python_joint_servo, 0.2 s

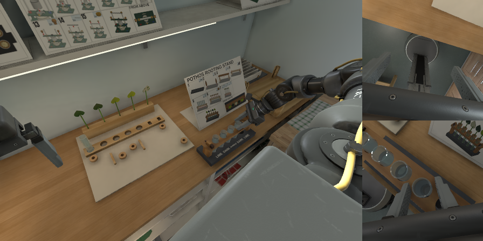R joints 87 91 -129 80 -24 34 -135, 371 -637 998, 41 42 -81, 71 -70 0, 44. L joints 145 11 -113 121 -51 40 -157, 379 75 1349, 0 0 -100, 0 -100 0, 110. Torso joints 920. Base. Head -40 46. Camera 112 -52 1617, 53 -45 -72, -64 -77 0
right.servo_j([1.516, 1.583, -2.245, 1.399, -0.415, 0.596, -2.349])
right.gripper.move(0.044)
left.servo_j([2.533, 0.200, -1.972, 2.120, -0.886, 0.705, -2.735])
left.gripper.move(0.110)
torso.move(0.920)
base.move(0.000, 0.000, 0.000)
head.move(-0.698, 0.805)

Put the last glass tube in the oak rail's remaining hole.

right.servo_j([1.530, 1.602, -2.221, 1.407, -0.463, 0.595, -2.373])
left.servo_j([2.534, 0.201, -1.972, 2.122, -0.885, 0.705, -2.734])
